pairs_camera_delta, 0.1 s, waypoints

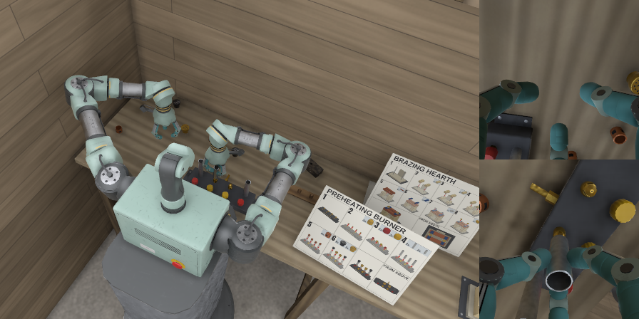R -95 41 1512, -10 58 81, -42 71 -56, 17, tips 0 -17 146, 15 8 146, -13 7 146. L -309 -113 1576, -10 58 81, -26 -80 54, 44, tips 0 30 146, 26 -15 146, -26 -15 147. Base. Camera 2232, 10 -58 -81

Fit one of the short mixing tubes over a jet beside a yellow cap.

R: position x=+0 y=+3 z=+5 rotation rx=-0.4 ry=+0.0 rz=+0.2 grip=-15 thumb thumb_x=+0 thumb_y=+11 thumb_z=-4 index index_x=-13 index_y=-8 index_z=-7 middle middle_x=+12 middle_y=-9 middle_z=-7 | L: position x=+0 y=+0 z=+0 rotation rx=-0.3 ry=-0.2 rz=-0.5 grip=-1 thumb thumb_x=+0 thumb_y=+0 thumb_z=+0 index index_x=+0 index_y=+0 index_z=+0 middle middle_x=+0 middle_y=+0 middle_z=+0 | base forward=+0 left=+0 turn_left=+0.1
